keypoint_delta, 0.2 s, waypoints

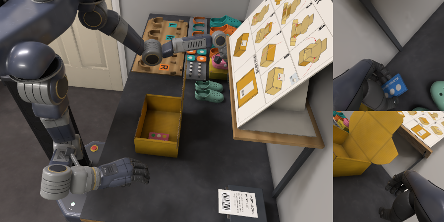R -80 715 381, 44 89 12, 80 -45 40, 41, tips 15 19 124, 21 75 125, 4 75 126, -12 75 122, -27 77 109. L 350 799 913, 5 100 -5, -91 7 42, 40, tips 16 -18 124, 21 -73 125, 4 -73 125, -13 -71 121, -27 -70 109. Base. Camera 1618, 2 73 68, 100 -2 0

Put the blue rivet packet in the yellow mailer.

R500500500t500500500i500500500m500500501r500500500l500500500 L481461505527500474497493480t500489498i500507499m500504499r500501500l500500500 B500500500
